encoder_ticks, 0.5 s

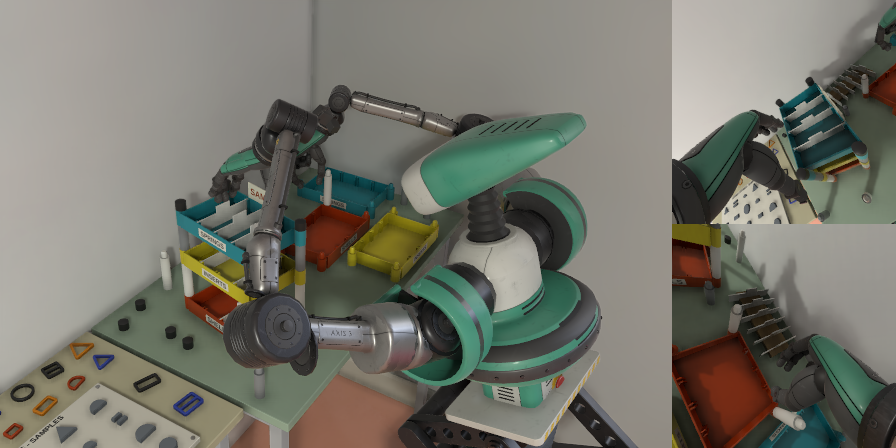R joints 120 38 -90 69 101 -74 -6, 670 -173 136, -17 -7 -98, 77 61 -18, 30, tips 15 24 124, 24 69 125, 7 70 125, -10 40 66, -21 39 59. L joints 152 65 -83 112 97 -101 49, 459 236 335, 0 0 -100, -100 0 0, 96, tips 15 12 123, 21 -106 124, 4 -106 125, -13 -107 122, -28 -104 102. Torso joints 113. Base. Camera -305 1003 978, 51 -67 -53, -78 -62 3
3413,2481,1028,2833,3201,1204,1981,30,15,24,124,24,69,125,7,70,125,-10,40,66,-21,39,59,3772,2784,1101,3327,3157,904,2601,96,15,12,123,21,-106,124,4,-106,125,-13,-107,122,-28,-104,102,113,0,0,2048

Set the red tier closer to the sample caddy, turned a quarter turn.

3424,2395,942,2803,3144,1179,2256,30,15,24,124,24,69,125,7,70,125,-10,40,66,-21,40,59,3771,2784,1100,3327,3156,905,2601,96,15,12,123,21,-106,124,4,-106,125,-13,-107,122,-28,-104,102,114,0,0,2048
